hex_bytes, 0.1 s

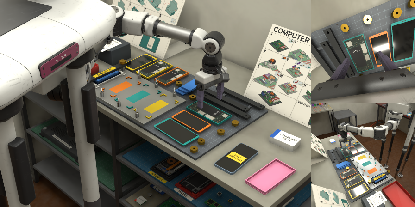R 178 990 1556, -1 100 -1, -78 -1 -62, 83. Base. Camera 1929, -1 54 84, 100 2 0

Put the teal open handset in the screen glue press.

7D07C783E7F38047BD3ED800800800
